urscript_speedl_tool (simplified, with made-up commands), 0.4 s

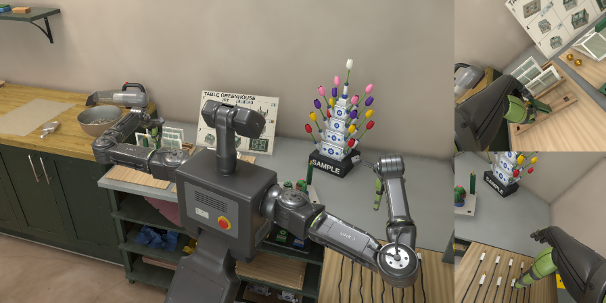R 510 810 996, 0 100 0, 54 0 84, 96, tips 15 -12 123, 21 106 124, 4 106 125, -13 107 122, -28 104 102. L -354 936 1607, 0 100 1, -33 1 -94, 6, tips 15 -31 124, 16 -61 125, 6 -44 72, -10 -40 64, -21 -39 58. Base. Camera 1065, -1 53 85, 100 1 0

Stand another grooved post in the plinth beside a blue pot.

right: speedl(in_tool([0.000, 0.000, 0.000, 0.00, 0.00, 0.00]), a=5)
right: rq_move(0)
right: set_thumb([0.000, 0.000, 0.000])
right: set_index([0.000, 0.000, 0.000])
right: set_middle([0.000, 0.000, 0.000])
right: set_ring([0.000, 0.000, 0.000])
right: set_little([0.000, 0.000, 0.000])
left: speedl(in_tool([0.000, 0.002, -0.118, 0.00, 0.00, 0.00]), a=5)
left: rq_move(255)
left: set_thumb([0.001, -0.004, 0.001])
left: set_index([0.000, 0.000, 0.000])
left: set_middle([0.000, -0.001, -0.010])
left: set_ring([0.000, 0.000, -0.010])
left: set_little([-0.001, 0.000, -0.008])
set_base([0.000, 0.000, 0.000])
